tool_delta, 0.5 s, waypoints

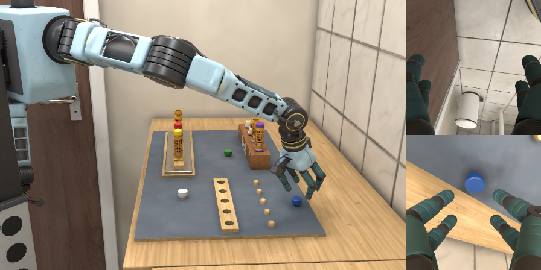R 256 504 1014, 25 94 23, -68 0 74, 45, tips 19 -30 131, 19 31 131, -19 30 131, -19 -30 131. L -712 877 1454, -29 95 11, 7 14 -99, 112, tips 19 66 131, 19 -66 131, -19 -66 131, -19 66 131. Base. Camera 1463, 0 34 94, 100 0 0

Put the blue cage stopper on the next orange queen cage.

R508503524500500500464t500514500i500486500m500486500r500514499 L500500500500500500500 B500500500
